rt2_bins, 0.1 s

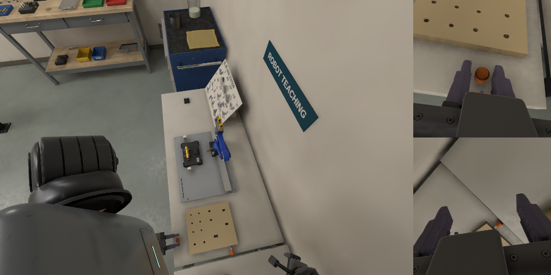R 391 -221 971, 6 -7 -100, -77 -64 0, 94. L 30 83 785, 77 -25 -59, -31 -95 0, 32. Base. Head 61 61. Camera 191 57 1781, 23 42 -88, 88 -48 0

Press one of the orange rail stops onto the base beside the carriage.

0 128 128 128 128 128 128 0 128 128 128 128 128 128 255 128 128 128 128 128
